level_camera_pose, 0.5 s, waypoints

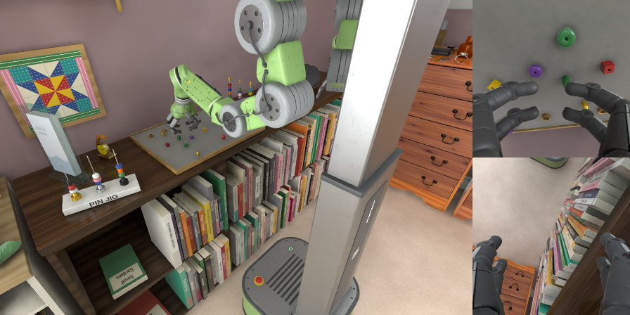R 470 463 1226, 0 100 0, -93 0 37, 126, tips 18 -74 147, 18 74 147, -18 74 147, -18 -74 147. L -237 492 972, -17 94 29, -87 -1 -48, 30, tips 18 23 130, 18 -23 130, -18 -24 131, -18 23 131. Base. Camera 549, -2 55 83, 100 3 0
R617616557500600500407500537126t500500500i500500500m500500500r500500500 L441623493483594529413499452030t500500500i500500500m500500500r500500500 B500500500

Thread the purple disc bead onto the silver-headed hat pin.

L445625498484594530412500452030
